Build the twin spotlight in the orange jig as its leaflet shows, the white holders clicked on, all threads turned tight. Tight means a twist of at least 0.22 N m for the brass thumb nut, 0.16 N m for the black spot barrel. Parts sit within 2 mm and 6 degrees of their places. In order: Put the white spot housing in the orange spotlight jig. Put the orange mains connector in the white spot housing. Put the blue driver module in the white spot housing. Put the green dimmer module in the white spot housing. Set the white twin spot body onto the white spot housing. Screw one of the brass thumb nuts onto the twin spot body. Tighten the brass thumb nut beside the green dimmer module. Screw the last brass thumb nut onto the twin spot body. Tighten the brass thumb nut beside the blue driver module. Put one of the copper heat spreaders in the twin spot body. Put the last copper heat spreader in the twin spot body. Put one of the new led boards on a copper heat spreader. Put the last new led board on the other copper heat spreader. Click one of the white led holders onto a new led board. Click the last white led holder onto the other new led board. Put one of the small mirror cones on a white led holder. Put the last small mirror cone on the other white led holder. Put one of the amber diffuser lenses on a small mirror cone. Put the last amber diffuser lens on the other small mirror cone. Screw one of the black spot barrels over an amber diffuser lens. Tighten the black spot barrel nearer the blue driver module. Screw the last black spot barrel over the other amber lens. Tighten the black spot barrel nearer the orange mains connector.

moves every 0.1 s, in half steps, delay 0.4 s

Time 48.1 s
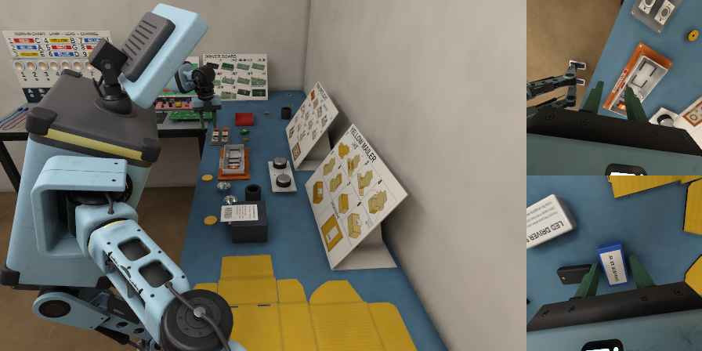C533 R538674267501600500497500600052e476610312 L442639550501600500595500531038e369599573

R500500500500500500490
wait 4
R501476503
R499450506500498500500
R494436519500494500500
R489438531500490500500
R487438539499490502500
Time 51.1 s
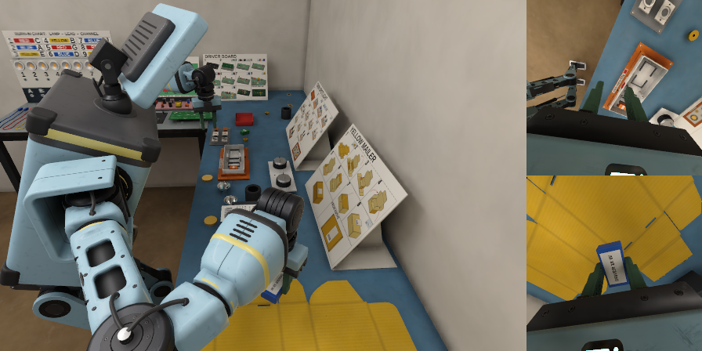C533 R507647365500600499413501550037e464600302 L442639550500600500595500531038e369599573

R460492622502464501500e571490605
R461494620502464501500e563488612
R461494623500464500500e557492622
R460494622500464500500e546494625
R460492622503464499500e532490629
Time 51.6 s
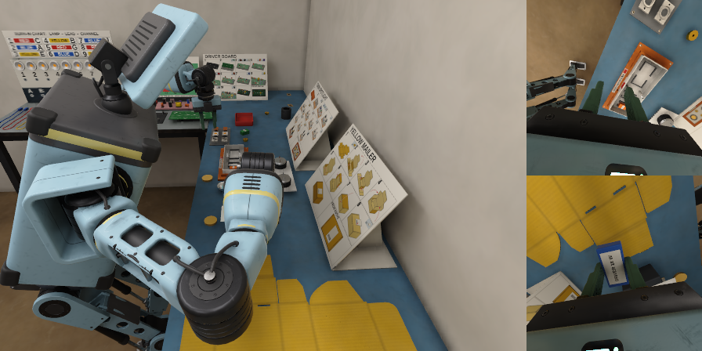C533 R496645398500600500401500517037e485599323 L442639550500600500595500531038e369599573

R460492622503462499500e520490629
R461492620500462500500
R463492621500464500500
R462494619502466501500
R465494605503468499500
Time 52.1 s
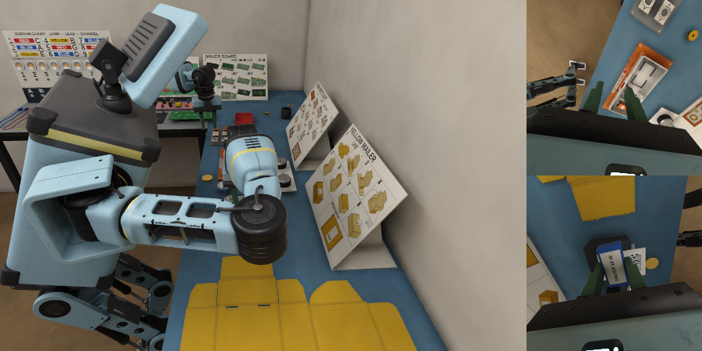C533 R485643431500600500401500483037e499596356 L442639550500600500595500531038e369599573

R472494585503474499500
R484496556503484499500
R492498530502492501500
hold
hold
